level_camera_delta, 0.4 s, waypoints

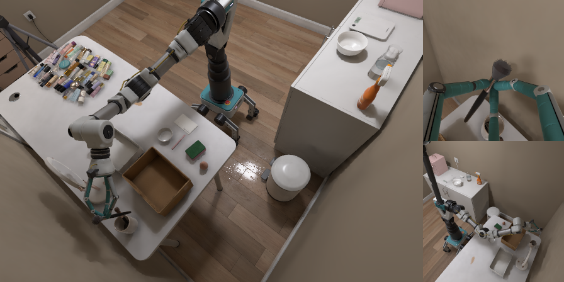R -458 785 126, -6 56 -82, -94 25 24, 6, tips 0 -14 199, 6 4 198, -5 4 198. Base. Camera 1048, -9 89 45, 99 11 0

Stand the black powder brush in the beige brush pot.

R424533470501494527494t500514495i498490498m504488496 B500500500
